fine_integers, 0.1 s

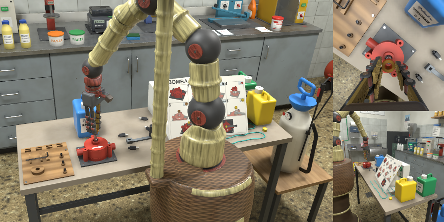R 422 324 146, 0 0 -100, 68 -73 0, 30. Base. Camera -930 528 1012, 81 -32 -50, -33 -94 6
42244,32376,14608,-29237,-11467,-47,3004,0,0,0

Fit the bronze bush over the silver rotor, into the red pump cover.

42350,32394,12918,-29230,-11466,-60,2163,-2,-6,0
